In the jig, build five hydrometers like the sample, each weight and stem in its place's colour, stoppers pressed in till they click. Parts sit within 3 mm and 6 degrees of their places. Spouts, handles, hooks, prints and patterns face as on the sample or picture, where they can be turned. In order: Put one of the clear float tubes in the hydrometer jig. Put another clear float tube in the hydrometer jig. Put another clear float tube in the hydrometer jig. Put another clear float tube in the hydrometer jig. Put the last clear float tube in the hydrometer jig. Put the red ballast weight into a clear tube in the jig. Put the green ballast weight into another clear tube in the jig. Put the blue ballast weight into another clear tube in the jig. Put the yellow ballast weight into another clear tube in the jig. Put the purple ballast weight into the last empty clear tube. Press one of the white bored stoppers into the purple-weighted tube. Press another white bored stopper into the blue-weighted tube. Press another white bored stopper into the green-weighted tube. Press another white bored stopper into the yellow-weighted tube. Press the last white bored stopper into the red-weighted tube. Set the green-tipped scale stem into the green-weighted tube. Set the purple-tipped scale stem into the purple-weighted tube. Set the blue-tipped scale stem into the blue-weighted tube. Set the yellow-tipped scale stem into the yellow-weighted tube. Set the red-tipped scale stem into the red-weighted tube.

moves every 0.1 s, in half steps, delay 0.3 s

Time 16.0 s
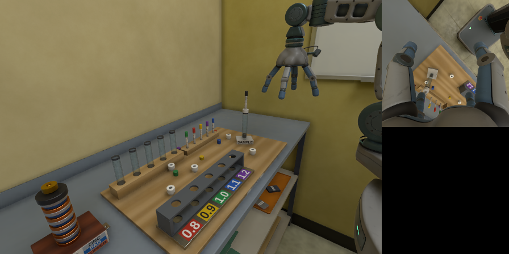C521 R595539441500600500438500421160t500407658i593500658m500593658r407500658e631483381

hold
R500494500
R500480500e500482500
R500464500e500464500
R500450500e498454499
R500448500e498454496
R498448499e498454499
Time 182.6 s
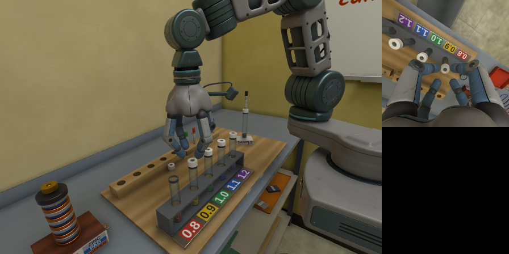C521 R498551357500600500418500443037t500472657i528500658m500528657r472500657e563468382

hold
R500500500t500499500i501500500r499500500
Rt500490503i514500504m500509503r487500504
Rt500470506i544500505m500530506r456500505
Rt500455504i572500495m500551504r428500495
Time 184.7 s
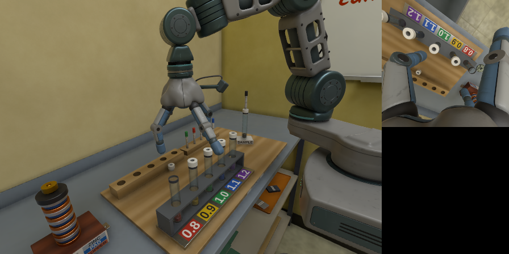C521 R493552369500600500421500439110t500438657i624500638m500567658r376500638e561469384

R480510547500496500500t500512500m500489500
R477510548500494500500t500512500m500488500
R479510546502494501500t500512500m500488500
R480510547502494501500t500512500m500488500
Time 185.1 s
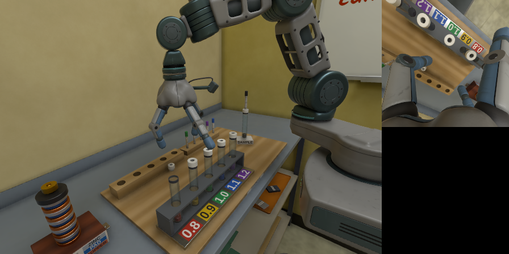C521 R488554379500600500423500436082t500453658i624500638m500554658r376500638e558472387

R480510547500494500500t500512500m500487500
R479512546500496500500t500508500m500487500
R478516543502496501500t500505500m500487500
R481520543502494501500t500504499m500494498
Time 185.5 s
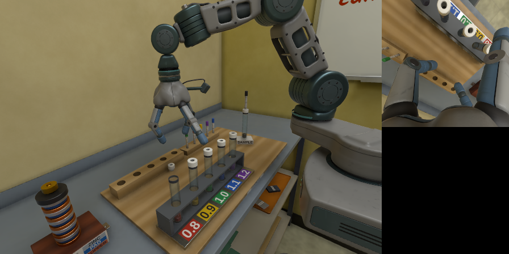C521 R484556388501600500426500432056t500466658i624500638m500541658r376500638e554474390

R483526539500494500500t500514495i498500502m500482493r502500502
R483530536499494502500t500503499i500500499m500494498r500500499
R485534533t500508497i498500502m500485495r502500502
R488538528502496501500t500496502i501500499m500503502r499500499
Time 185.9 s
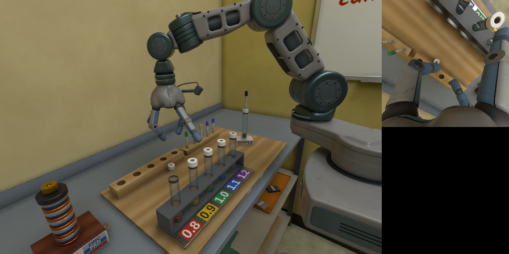C521 R480561398501600500429500429027t500478655i623500639m500524655r377500639e549477394

R491542520502494501500t500495502m500506503
R493544514500494500500
R495546511500496500500
R496542509500496500500m500502501
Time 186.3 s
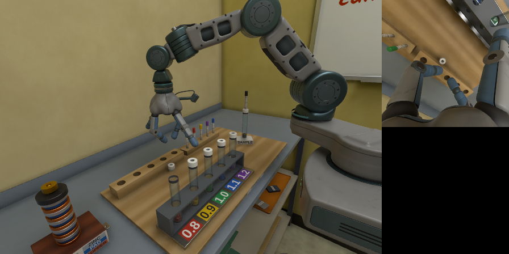C521 R477570403500600500432500426030t500475657i623500639m500524656r377500639e545481396

R499534504500496500500
R501526503
R500522500502498501500
R500520500502498501500
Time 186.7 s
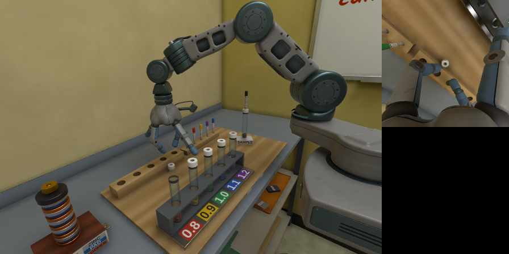C521 R477578405501600500434500425035t500473657i624500638m500527657r376500638e542484397

hold
hold
hold
hold
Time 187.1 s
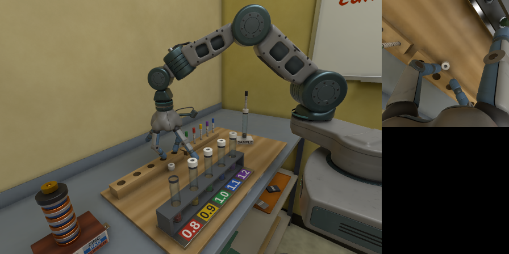C521 R476581405500600500435500424035t500473657i624500638m500527657r376500638e541485397

R500500500
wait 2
R500514500
R500528500
R500542500
R501548498
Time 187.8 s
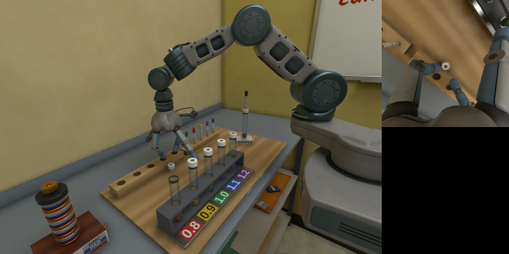C521 R476582405500600500435500424035t500473657i624500638m500527657r376500638e541486397

R501544498e493524503
R500534500
R501522503t500504499i499500500m500493498r501500500
R500516500t500502500i500500499m500498500r500500499
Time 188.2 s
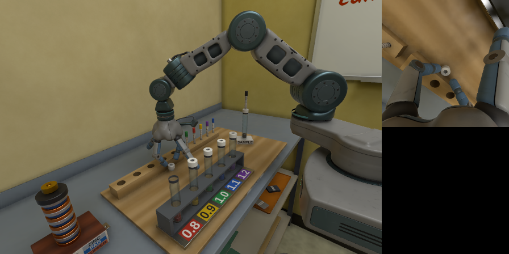C521 R476593405500600500435500424035t500473657i624500638m500527657r376500638e538490398

Rt500506498i498500502m500491496r502500502
R500502500t500499501i501500499m500501501r499500499
R500500500t500504499i499500501m500493498r501500501
Rt500497501i501500499m500504502r499500499
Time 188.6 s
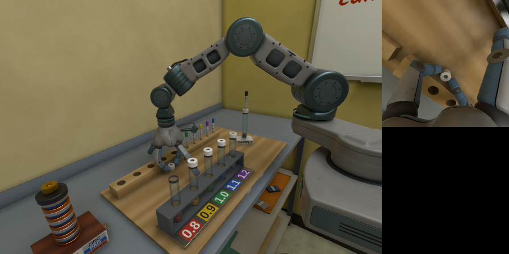C521 R476595405500600500435500424026t500477656i623500639m500522655r377500639e537492398

Rt500503501m500498502
Rm500499502
Rt500504501m500497501
Rt500505500m500495500
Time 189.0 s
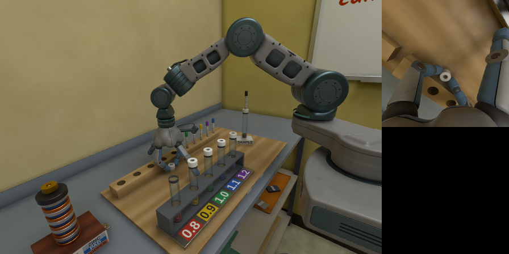C521 R476596405500600500435500424027t500476657i623500639m500522657r377500639e537492398

Rt500503499m500496498
Rt500506497i496500503m500489495r504500503
Rt500510494i493500506m500483491r507500506
Rm500483491
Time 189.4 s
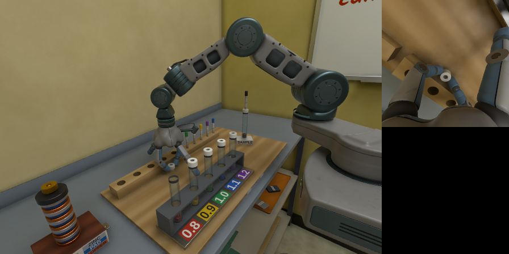C521 R476595405500600500435500424021t500480658i624500638m500520658r376500638e537492398

Rt500511495i493500505m500482491r507500505
Ri493500505r507500505
Ri493500505r507500505
Ri493500505r507500505
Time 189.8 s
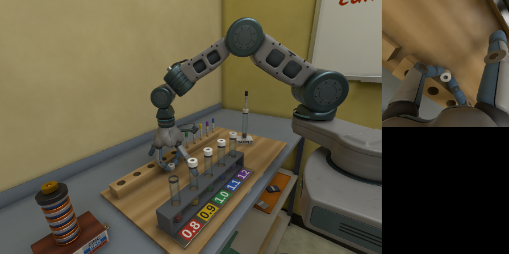C521 R476596405500600500435500424019t500481657i617500644m500519657r383500644e537492398

Ri493500505r507500505
R500498500i493500504r507500504
R500488500i493500504r507500504
R501476498i493500504r507500504
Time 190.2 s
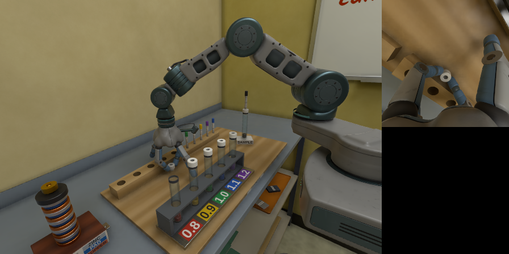C521 R476596405500600500435500424019t500481657i608500650m500519657r392500650e537492398

R502458489500510500500i493500504r507500504
R503444481498524499500
R504434473498532499500
R504430473500534500500
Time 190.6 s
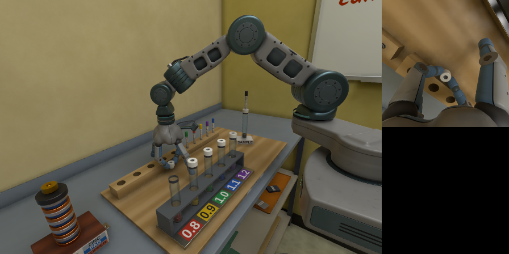C521 R477589404500600500431500427019t500481657i599500655m500519657r401500655e539489397

R505428472500534500500
R506426473500534500500
R506428470498534499500
R506430466498534499500
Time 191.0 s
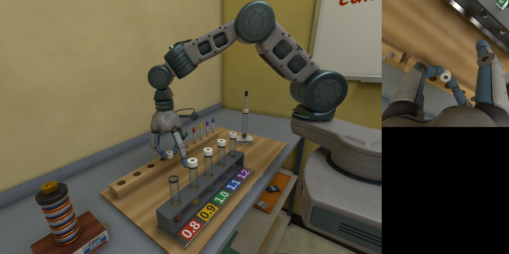C521 R477576399500600500417500444019t500481657i598500656m500519657r402500656e544482394

R506436458501534498500
R508444450501534498500
R510454439500534500500
R513464431498532499500
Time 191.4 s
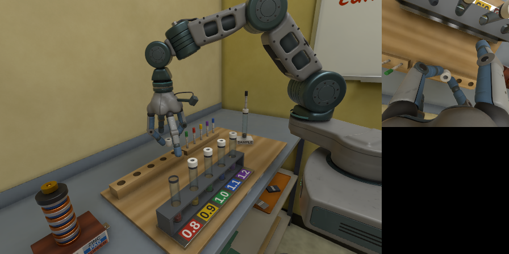C521 R479561391500600500406500467019t500481657i598500656m500519657r402500656e549476391

R514474422498522499500
R515484414500512500500
R516490405500506500500
R518492399
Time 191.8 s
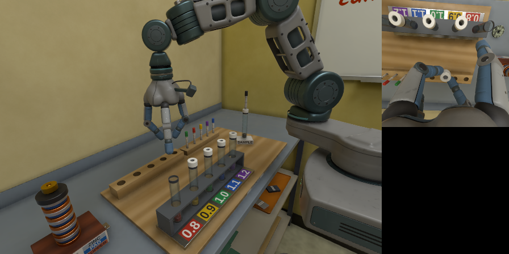C521 R482552374500600500401500490019t500481657i598500656m500519657r402500656e551472385

R518494399e501502467
R516494405
R513496427
R509498451
